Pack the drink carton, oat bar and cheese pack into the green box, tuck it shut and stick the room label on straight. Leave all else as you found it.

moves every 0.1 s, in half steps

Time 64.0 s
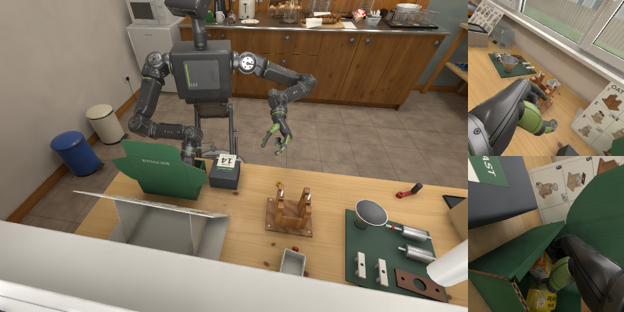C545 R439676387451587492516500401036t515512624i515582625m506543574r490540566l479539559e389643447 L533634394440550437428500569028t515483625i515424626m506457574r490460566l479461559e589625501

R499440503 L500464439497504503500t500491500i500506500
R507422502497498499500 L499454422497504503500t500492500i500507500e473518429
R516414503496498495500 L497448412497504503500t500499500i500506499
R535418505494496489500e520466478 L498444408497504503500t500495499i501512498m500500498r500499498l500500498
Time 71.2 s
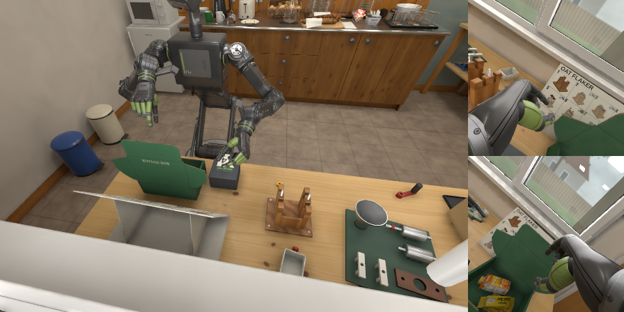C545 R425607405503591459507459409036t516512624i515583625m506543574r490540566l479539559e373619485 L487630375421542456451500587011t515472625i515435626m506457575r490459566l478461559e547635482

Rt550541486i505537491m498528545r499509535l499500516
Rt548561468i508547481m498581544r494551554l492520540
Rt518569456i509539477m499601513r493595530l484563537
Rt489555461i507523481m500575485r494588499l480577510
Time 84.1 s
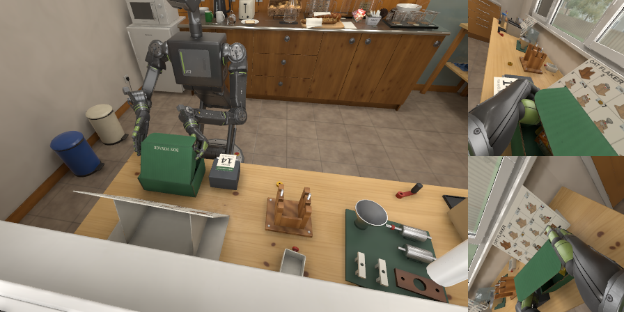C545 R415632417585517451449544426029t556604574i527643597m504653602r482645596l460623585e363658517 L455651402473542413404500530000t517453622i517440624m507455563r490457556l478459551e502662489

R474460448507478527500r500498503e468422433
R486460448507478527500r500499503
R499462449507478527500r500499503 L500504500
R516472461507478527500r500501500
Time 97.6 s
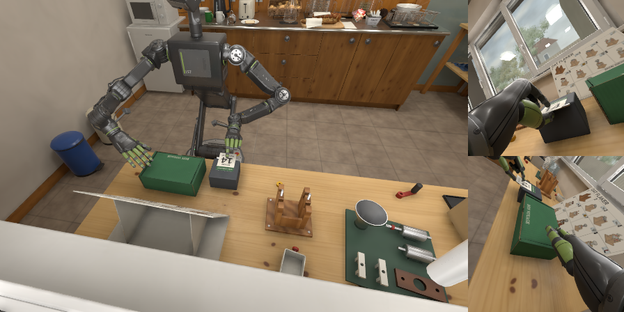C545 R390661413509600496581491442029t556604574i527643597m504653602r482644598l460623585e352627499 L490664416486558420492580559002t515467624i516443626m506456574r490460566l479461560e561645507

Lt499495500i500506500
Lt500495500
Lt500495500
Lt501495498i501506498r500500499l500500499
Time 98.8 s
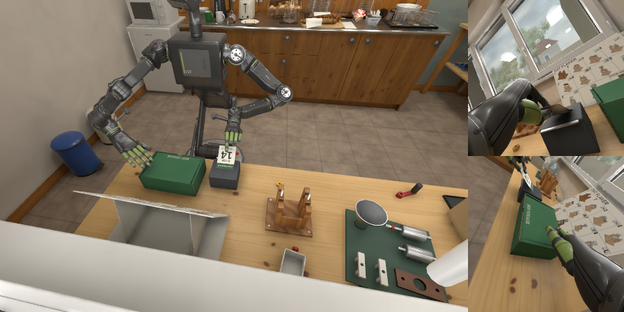C545 R390661413509600496581491442029t556604574i527643597m504653602r482644598l460623585e352627499 L490653416485558420492580559000t514461624i517451625m507456568r490459561l479460555e563641505

L501430502t504484494i503516493m500500498r500499498l500499498e509472482
L499446503e504480486
L499464503t503482493i501518492m500500498r499499498l500499499
L500482500t504481492i503519491l500500499
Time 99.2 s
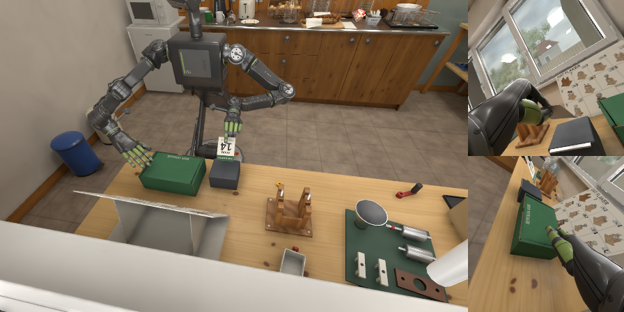C545 R390661413509600496581491442029t556604574i527643597m504653602r482644598l460623585e352627499 L490641416486558420492580559000t514460624i517451625m507456565r490458559l478459553e565637503

L500492500
Lt505478491i504520490m500499499r500499498l500500499
hold
L497498503
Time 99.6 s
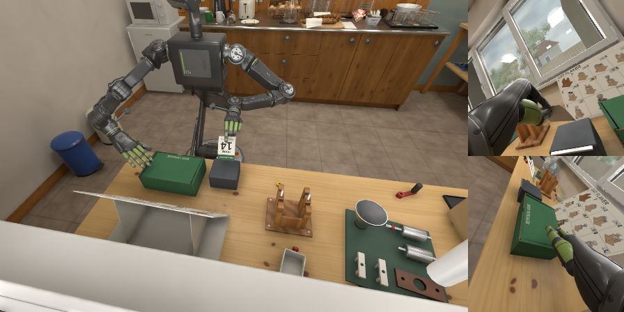C545 R390661413509600496581491442029t556604574i527643597m504653602r482644598l460623585e352627499 L490641416486558420492580559000t514460624i517451625m507455564r490457557l478459552e565636503

L485498501498498501500
L471500495
L449502488497498503500
L429502484496498508500
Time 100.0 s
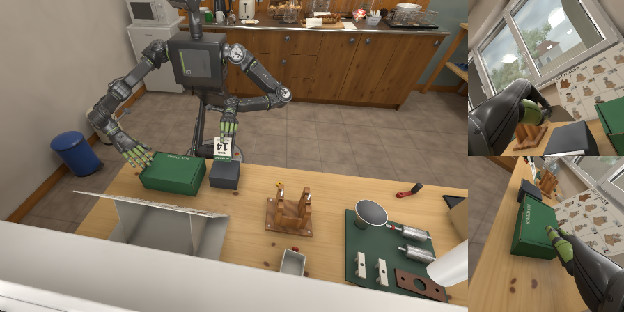C545 R390661413509600496581491442029t556604574i527643597m504653602r482644598l460623585e352627499 L484641415486556419490581558000t514460624i517451625m507455564r490457556l478459552e559642499

L409504481496498508500e410552455
L395504479494496508500t506478491m500500499l500499499e396548451
L391504478494496508500
L391504478495498510500
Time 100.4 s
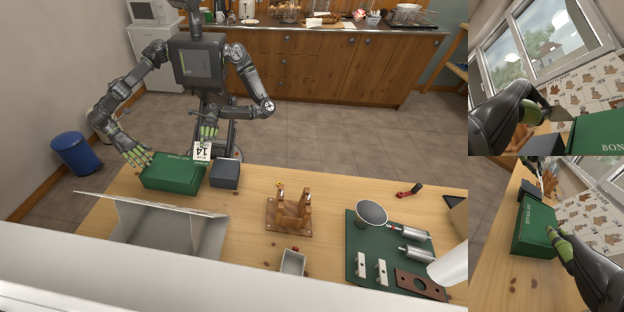C545 R390661413509600496581491442029t556604574i527643597m504653602r482644598l460623585e352627499 L462642409484553417483582555000t514460624i517451625m507455563r490457556l478458551e537653489

L393504478495498510500
L395504477495496510500e389512473
L406502480494496508500
L422502482496498506500
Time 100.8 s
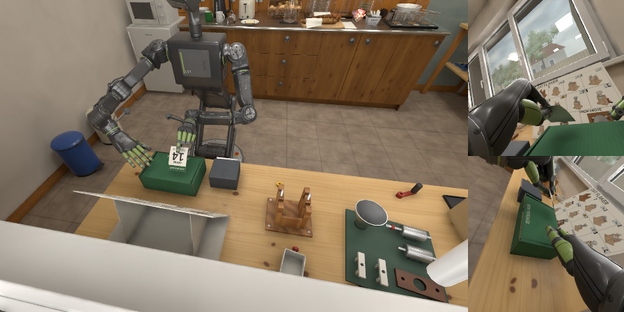C545 R389661413509600496581491442029t556604574i527643597m504653602r482644598l460623585e352627499 L439643404483548414476583551000t514460624i517451625m507455563r490457556l478458551e513657484

L445502489498500505500
L466500495498500505500t507478491
R503496503 L485500499
hold
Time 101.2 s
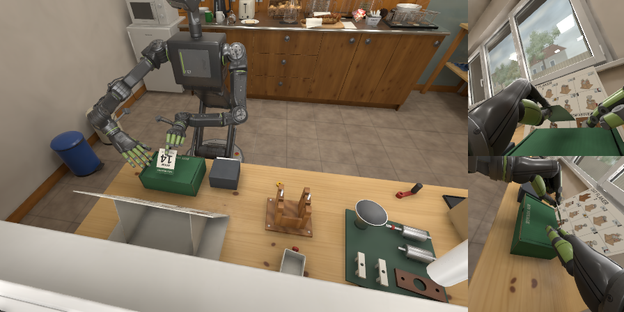C545 R389661413509600496581491442029t556604574i527643597m504653602r482644598l460623585e351627499 L430644402482547413473583550000t514460624i517451625m507455563r490457556l478458551e503657483

hold
hold
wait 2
L504498501
hold
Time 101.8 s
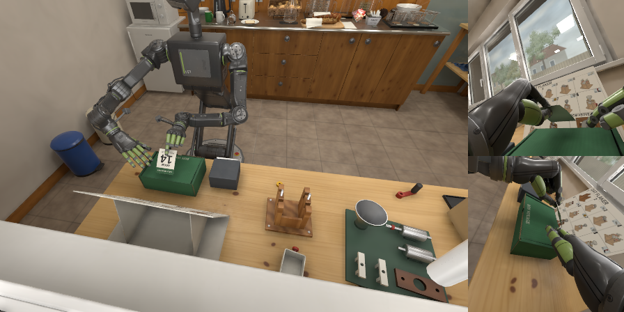C545 R389661413509600496581491442029t556604574i527643597m504653602r482644598l460623585e351627499 L430644401482547413473583550000t514460624i517451625m507455563r490457556l478458551e503657483

hold
Lt508478491i504520491
hold
L503498503
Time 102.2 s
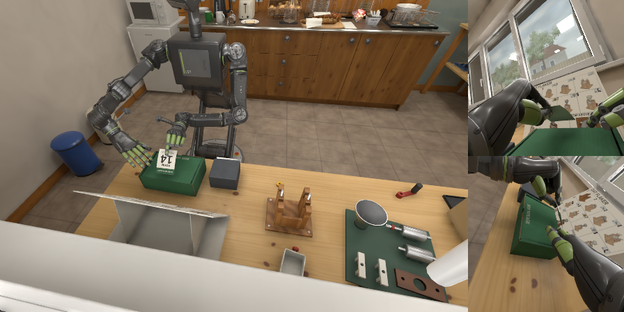C545 R389661413509600496581491442029t556604574i527643597m504653602r482644598l460623585e351627499 L430644401482547413473583550000t514460624i517451625m507455563r490457556l478458551e503657483

R505492502 L505504502
R507488502499502503500 L506510504
R509488501 L506522506500502500500
R511490502500502500500 L506532506e510506505
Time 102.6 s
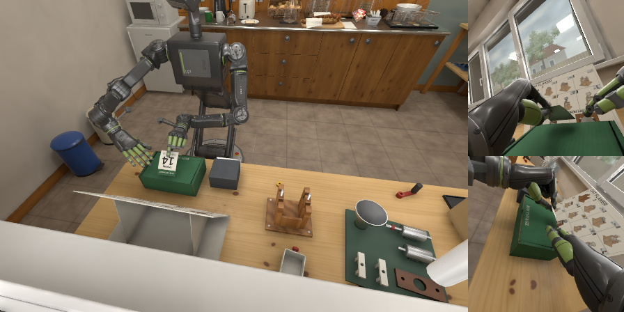C545 R391659413508600496580491441029t556604574i527643597m504653602r482644598l460623585e351626499 L431648402482547414474582550000t514460624i517452625m507455563r490457556l478458551e505658484

R521494499500502500500 L505532507
R534500495 L505528509
R554504490 L504524511
R566508488e531498479 L503520509
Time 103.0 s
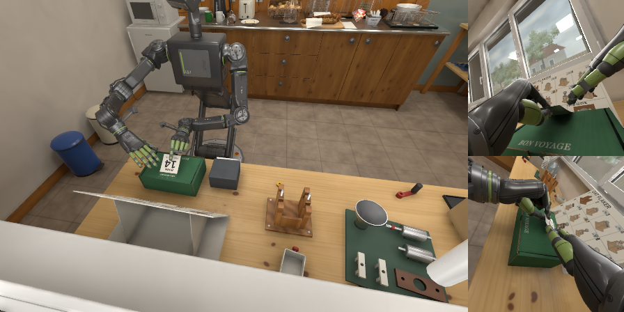C545 R399660411508600496580491440029t556604574i527643597m504653602r482644598l460623585e355627497 L432654404481547414474583550000t514460624i517452625m507455563r490457556l478458551e506660486

R562514489 L503520508
R548520492 L503520508t509477490i504519491
R528526497 L503514508
R515530499 L502506506
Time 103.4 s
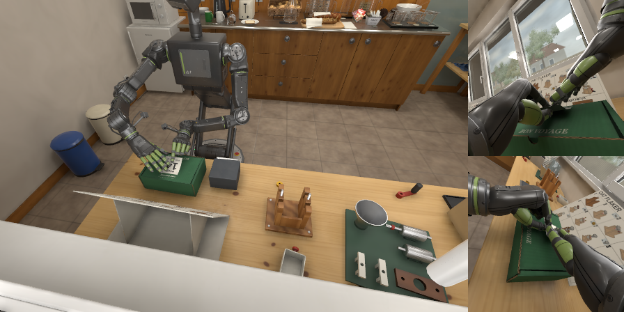C545 R408665409508600496580492440029t556604574i527643597m504653602r482644598l460623585e360628494 L432658405481547414474582550000t515460624i517451625m507455563r490457556l478458551e506661488

R503532501
R501528502 Lt507482493i503514494
R499524503 Lt502494498i501505498
R499520504m500499502 L500494500500500500500t500501500i500499500
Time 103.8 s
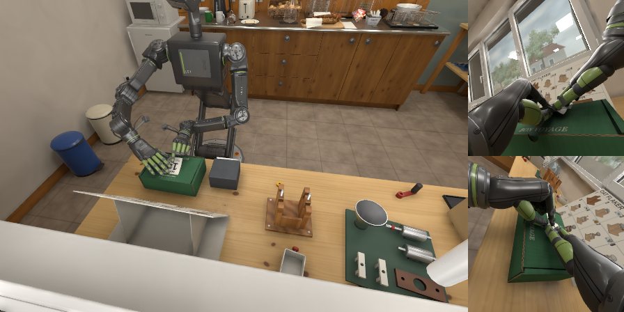C545 R408669409510599494580489441032t555604574i527646594m505655599r482645597l460623585e361631495 L432659405482547414474582550000t514461624i517451625m507455563r490457556l478458551e506661488

R499518504 L500492500t500503500i499497501
Rm500497504 L501492502t501504500i499495501
Ri499497504m500498503 L502492506t502516499i498482500m500501505r500502503l501502502
Ri499496505 L504492511t503519499i498480500m500502507r500503504l501503504
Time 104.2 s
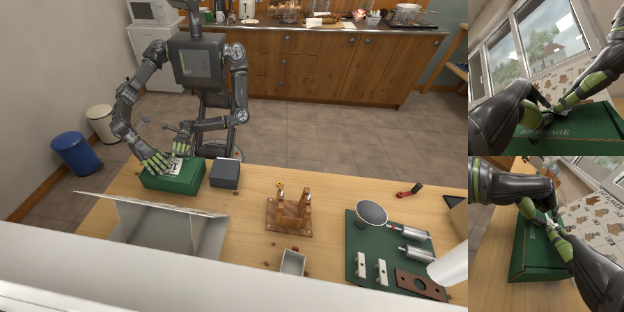C545 R408670409511599493580487441033t556604574i527646594m505657598r483646596l460623585e361632495 L432658405482547414474583550010t514473625i516441626m507456566r490458558l478459552e506661488

Ri499496505m499497504 L504492524t504518498m500502505r500502506l500501504
Rt499500501i499495506m498496505 L506492536t502513498i500494499m500502504l500501503
Rt496501501r499497503 L509494550m500501503e520508514
Rt493503501i499496505m498495505 L513492561i500501500m500500502r500500502l501500502e525510517
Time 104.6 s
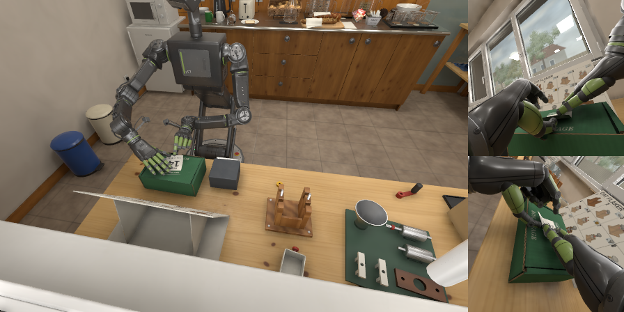C545 R409670409510599493580487442034t563601574i527643597m505657598r482646596l460623585e361632495 L434655413481546413474583550024t517484622i515430625m507458571r490460563l478461556e509662490

Rt492503501m498495506r499497503 L520492565t499506501m500499502r500500502l501500502
Rt489504501m498494507r500497503 L523492562t498499502r500500502
Rt488504501m498492508r500497504 L520490550t498494502r500500502l500500502
Rt488504501i500496504r500497504 L516492533t499490501m500499502
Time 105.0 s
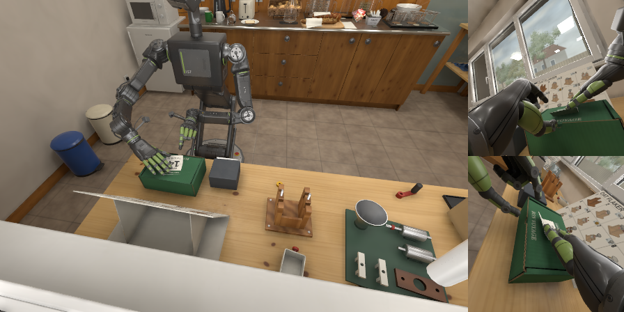C545 R409670409511599493580487442032t561602574i526643598m504655599r482645597l460623585e361632495 L438654425481547414474582550025t515484624i515429626m507457573r490460565l478461559e514665495

Rm499491509 L508496516t500492500r500500501
Rt487504501i500498502m499493507 Lt500495500
Rt486504501m500492508
Rt485504501i500499501r501498502
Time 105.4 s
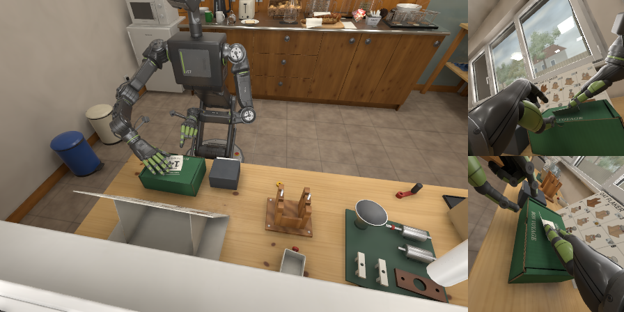C545 R409670409511599493581487442030t560603573i526642599m503654600r481644598l460623585e361632495 L438654426482547414474582550019t515477624i515430626m507457574r490460566l478461559e515666496

Rt485504502i500499500
Ri501500500m500491510
Rt485504502i501500499
Rt484504502i501501499m501492509r502499502 L499500498
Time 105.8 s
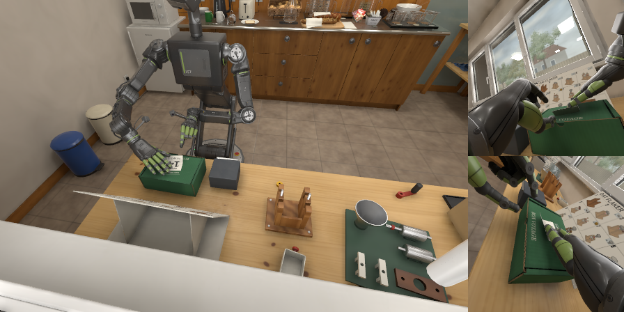C545 R409669409511599493580487442029t558604573i527642598m503654601r482644598l460623585e361632495 L438654426482547414474582550019t515477624i515430626m507457574r490460566l478461559e515666496

Rt484504502m501492509r502499501
Rt484503502i500502499 L499498498
Rt484503503r501499500
Rt484503503m502492508
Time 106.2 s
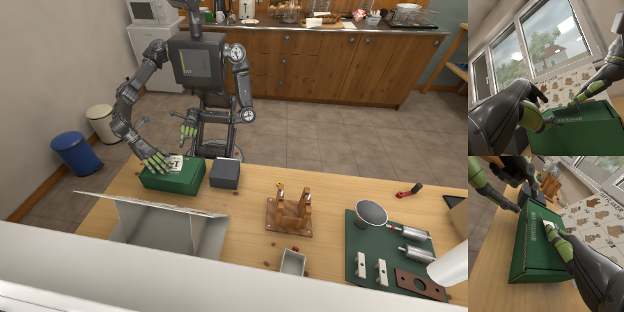C545 R409669409511599493580487442030t557604573i527644597m503654602r483644598l460623585e361632495 L438653426482547414474582550019t515477624i515430626m507457574r490460566l478461559e515666496

Rt483503503i500501499r500500501 L498500494502498499500t500496500i500506500
Ri500501498r500499502 L494502489506496498500
Rr499501500 L489502481510490499500t500496500i501507500
Rt482503504m503492508r499501499 L483502470514486497500t500496500e452494483
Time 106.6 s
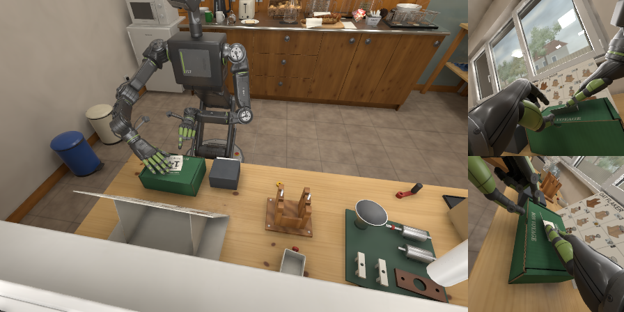C545 R409669409511599493580487442029t557604573i527643598m503653602r483645598l460623585e361632495 L437654423487552415472580553011t515473624i516436626m507457574r490460566l478461559e511666495

Ri500501498r499500500 L481502464514484497500t500496500i500503500e445490481
Ri500501498r500501498 L481504462516484499500t500499500i500503499e442488484
Ri500502497m503493508r500501499 L481506464516486499500t500495499i501507498m500500499r500500499e446486485
Ri500502497r500500499 L486506465512488498500t500498500i500499500m499500500r500500501
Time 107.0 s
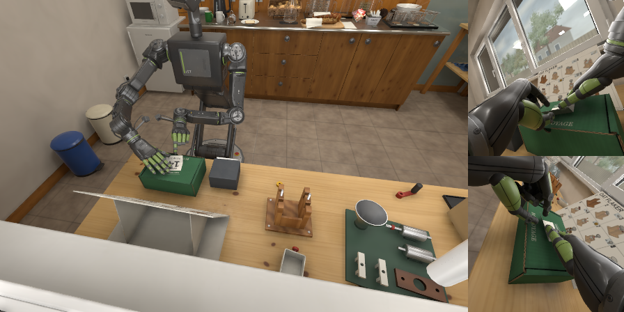C545 R409669409511599493580487442029t557604574i527641600m503653602r482646597l460623585e361632495 L433656415497561421467574559004t515468624i516442625m507457574r490460565l478461559e499663491

Rt482502504m503493508 L493508467508492497500
Rm504493508 L497508472504496499500i499496501r500500501
Rm504494507 L500510477
Rt498500500m502491509 L502512482
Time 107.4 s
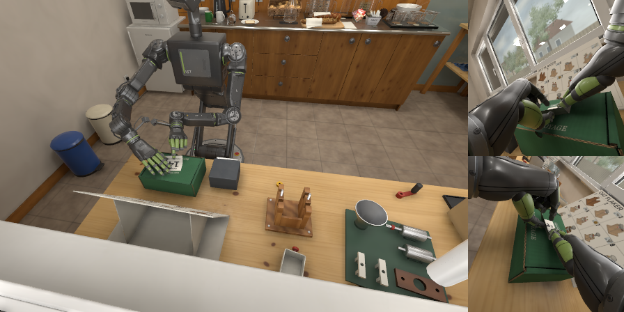C545 R408670409511599493580487441028t541606578i528642599m507655600r482645597l460623585e361632495 L432658409500563423466573559006t515468624i516438626m506456574r490460567l478461559e494661489

Rt507500498m500489511 L503508490t500495500i501505500
Rt509499498i499502497m499489511 L501502497
Rt508499498m498491509 L502500499t500499500i501506500
Rt508499498i498502496 L503500501i500505500
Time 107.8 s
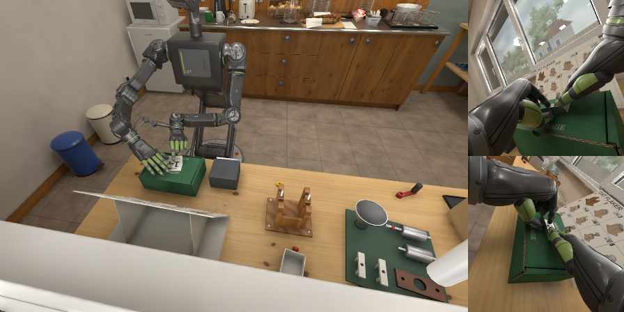C545 R408670408511599493579487441028t549606575i528642599m507655600r482645597l460623585e361632495 L432659409500563422466573559001t515467625i517444626m506456574r490460567l478461559e494661489

Rt508499498i498502496m497490510 Li500505500
Rt508498499i498502496r500499502 L503502501t500497499i500503499
Rt507497500i499502496m496490511 Lt500490497i501508496m500500498r500500498l501500499
R498512505t506497500i500502495r500500501 L503500501t501483495i502513494m501500497r500500497l501500497
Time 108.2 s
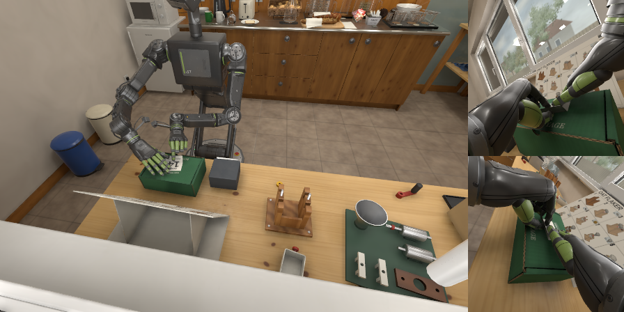C545 R408670408511599493579487441029t554605573i526643598m507655600r482645598l460623585e361632495 L432660409500563422466573560000t516464624i517452623m506456573r490460565l479461559e494661489

R498506505t507497501i500503494m495489511 Lt502479492i503516492m501500497r500500497
R496494506i501502496r500501499 L504498501i503513493m500500497r500500497l501500498
R486484507t506497501i501500501m494489511 Lt502480492i503513493m500500497r500500497l500500498
R472482510i501498504r500501498 Lm500500497r500500497l500500498
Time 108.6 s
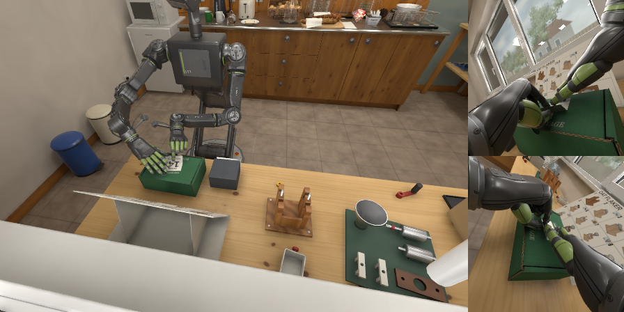C545 R406667409509599494580489441030t560602574i527645594m503649606r482646597l460623585e360630495 L432660409499563423466573560000t515462623i517452623m506456569r490460562l479460555e495662489

R460486512t498501500 Lm500500497r500500497l500500498
R450492513t496502500m499494505r500499500 Lm500500497r500500497l500499498
R456504513t495502500m500495505r500499501
R469518509m501497502 Li503514493m500500497r500499498l500499498
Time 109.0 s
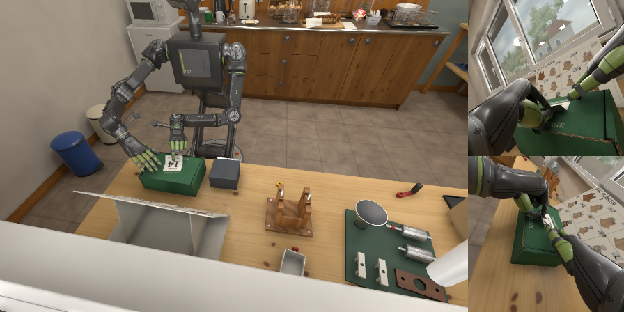C545 R397667411509599495580490441027t556604574i527643597m502648608r482645597l460623585e355630498 L432660409500563422466573559000t515462623i517452623m506456566r490460559l478459553e495662489

R483526506m501498502
R491526503m500497502
R495522504m499497503 Lm500499498r500499499l500499499
hold
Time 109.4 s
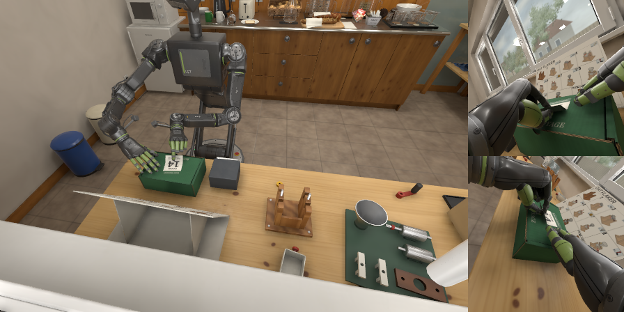C545 R395670412510599493580488441031t555604574i527643597m505655599r482646596l460623585e355632499 L432660409500563422466573559000t515462623i517452623m506456563r490459557l478458551e495662489

hold
Lr499499499
Rm497493508r500499502
Rr500498502 L502496499
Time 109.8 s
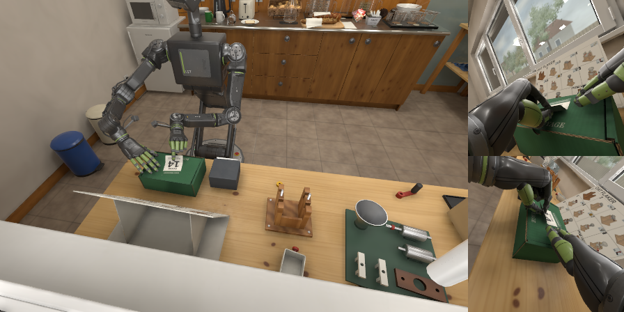C545 R395670412510599493580488441031t555604574i527644597m505656599r482646596l460623585e354632499 L432660409500563422466573559000t515462623i517452623m506455563r490458556l478458551e495662489

Rm497492509r500498502 L502492499
Rr500499500 L502488499
Rm497491510r500498502 L502486499
L502486499
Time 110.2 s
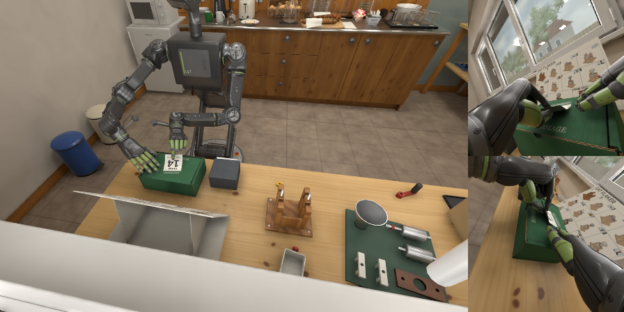C545 R395670412510599493580488441031t555604574i527644597m505655599r482645596l460623585e354632499 L432658409500563422466573559000t515462623i517452623m506455563r490458556l478458551e494661489

Rm496490511r500498503 L502486499t503487495i502509496r500499499
Rr500497503 L502486499t502493498i500503499
Rm496490511r500498503 L502486499t502492498i501504499
Rm496490511 L501486502t502489497i501508497
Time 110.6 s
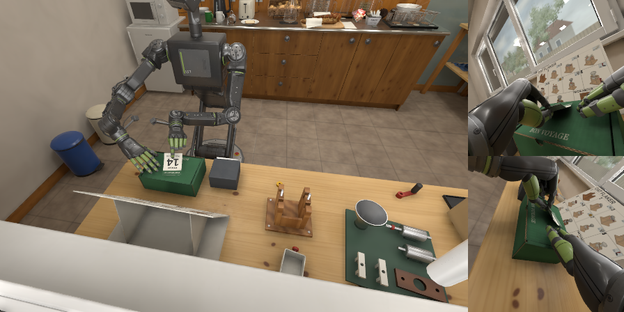C545 R395669412510599493580487441030t555604574i527643597m505655601r482645598l460623585e354632499 L432655408500563422466573559000t515462624i517451624m506455563r490457556l478458551e494661488

Rm496490511 L500488500
R499512503m496489511r500499501 L501490497t502488496i501510496
Rr500498502 L501488496t502492498i501506498
L501488497
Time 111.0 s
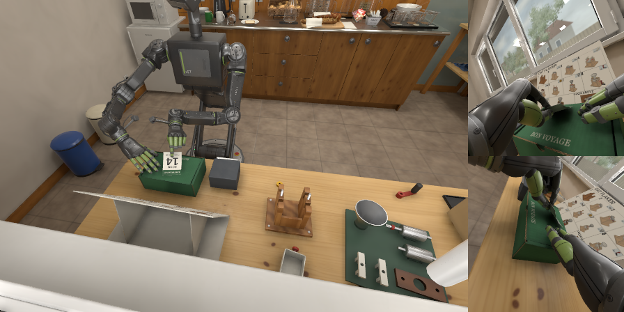C545 R395669411510599493580487441030t555604574i527643597m505654601r482644598l460623585e354632499 L432653408500563422466573559000t515462624i517451624m506455563r490457556l478458551e494660487

Rm496490510r500499501 L501488497
L501486497
Rm496490510 L501486497
L501488497
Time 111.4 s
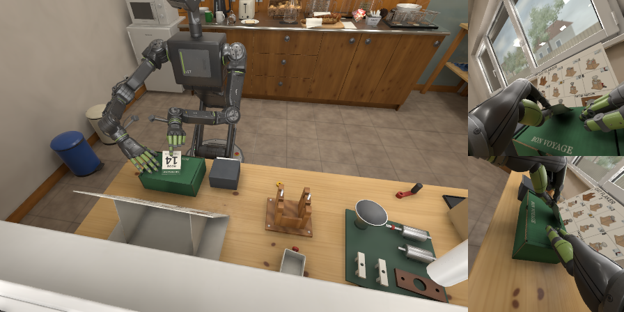C545 R395669411510599493580487441030t555604574i527643597m505654601r482645598l460623585e354632499 L432650407500563422466573559000t516462624i518451624m506455563r490457556l478458551e493659487

Rm496489511r500499501 L501488497e501492491
L501488497
L501488497
Rm496488511 L503488497
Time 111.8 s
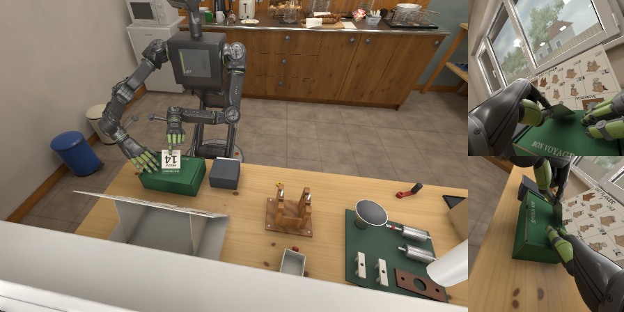C545 R395669411510599493580487441030t555604574i527643597m505654601r482645598l460623585e354632499 L432648406500563422466573559000t516462624i518451624m506455563r490457556l478458551e493658485

Rr500499500 L501486497
L501486496
Rr501500500 L501488497
Rm496488512r501498502 L501490497
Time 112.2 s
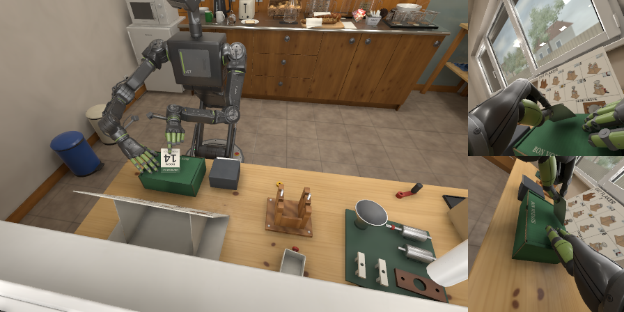C545 R396669411510599493580487441030t555604574i527643597m504654601r482644597l460623585e354632499 L432645406500563422466573559000t516462624i518451624m506455563r490457556l478458551e493657484

Rm496487512r501498502 L501488497
L501488497
Rm496487513r500499502 L502490499
Rm496487513
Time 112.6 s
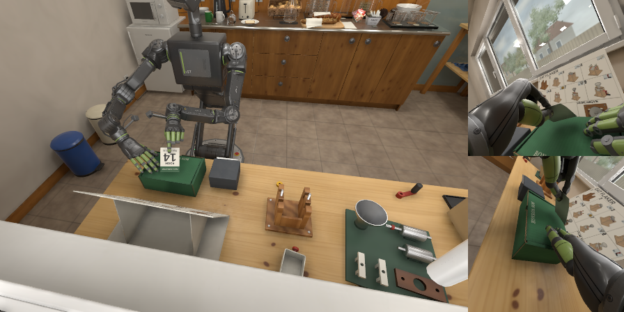C545 R396669411510599493580487441030t555604574i527643597m504654601r483644598l460623585e354632499 L432643405500563422466573559000t516462624i518451624m506455563r490457556l478458551e492656484

L500498500
Rr500501500
hold
L502500499498504501500
L502502499493508498500
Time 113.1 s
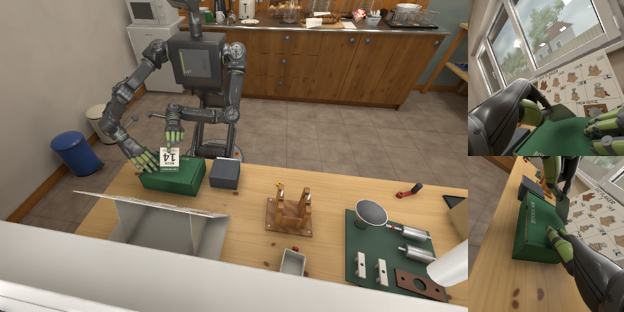C545 R396669411510599493580487441030t555604574i527643597m504654602r482645598l460623585e354632499 L432644405499563422466573559000t516462624i518451624m506455563r490457556l478458551e493656484

Rr500500499 L502506499488514496500
Rr500497502 L503510497484520495500
Rr500499500 L503512497481524494500
Rr500501499 L502514495481524494500
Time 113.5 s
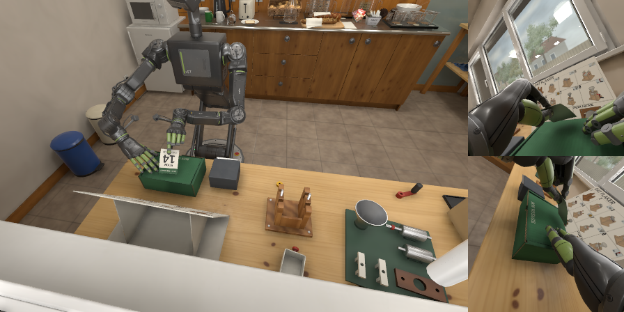C545 R396669411510599493580487441030t555604574i527643597m504654602r482644598l460623585e354632499 L432645404490554416477581554000t516462624i518451624m506455563r490457556l478458551e502658484

L501520497485520494500
L502528499490514497500e532500502
L503532503496508499500
L502532506
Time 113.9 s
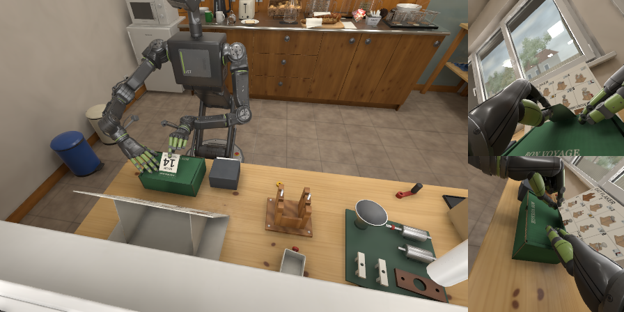C545 R396669411510599493580487441030t555604574i527643597m504654602r482645597l460623585e354632499 L432651404482547414486586550000t516462624i518451624m506455563r490457556l478458551e509658485

L503532509
L501528510
L503522508
Rm497486513 L501514504
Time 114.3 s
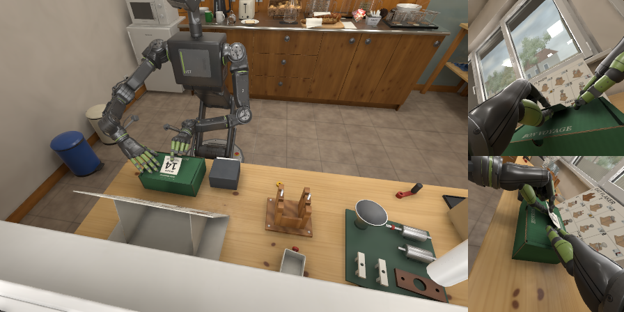C545 R396669411510599493580487441030t555604574i527643597m504654602r482645597l460623585e354632499 L432657405482547414485586550000t516462624i518451624m506455563r490457556l478458551e509661487

L501506502
hold
hold
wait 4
L501498502
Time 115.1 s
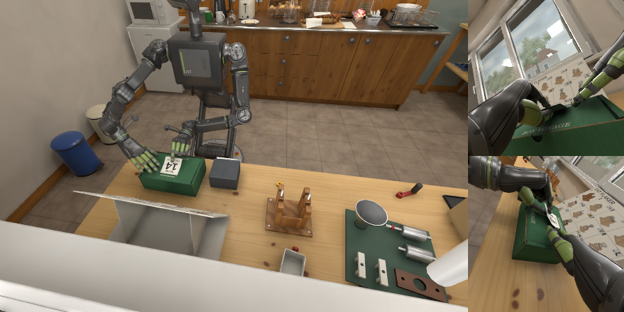C545 R396669411511599493580487441030t555604574i527643597m504653602r482645597l460623585e354632499 L432658406482547414485586550000t516462624i518451624m506455563r490457556l478458551e509661488

hold
hold
R497502503
R499490503
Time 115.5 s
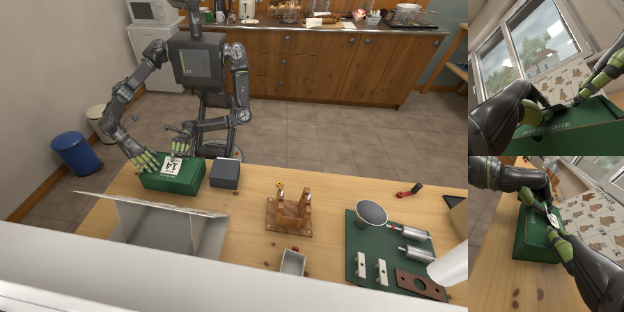C545 R396669411510599493580488441029t555604574i527643597m504652603r482645597l460623585e354632499 L432658406482547414485586550000t516462624i518451624m506455563r490457556l478458551e509661488

R506480500 L500498500502500499500t503492497
R518472498508500506500 L500498500504500499500
R535476492508498504500m499491508 L500498500509500497500
R549482487507496502500 L502500499514500497500
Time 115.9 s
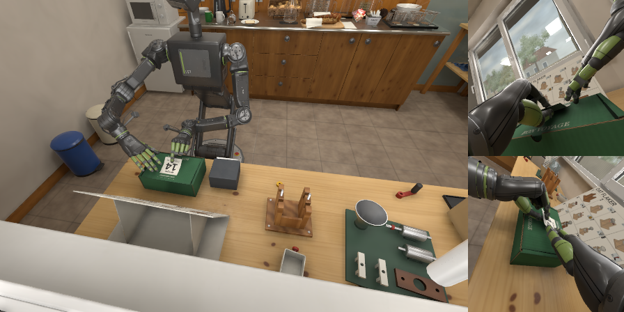C545 R399664410508600497581492441023t555604574i527643597m501640614r482645597l460623585e357628496 L432659405482551416487584553000t516462624i518451624m506455563r490457556l478458551e509661488

R552490486507496502500m501500501 L502500499514500497500
R549496487505496502500m502503498 L502500499512500498500
R534510495m502505496 L503500501508500497500
R520518502m502506495 L501498502504500499500
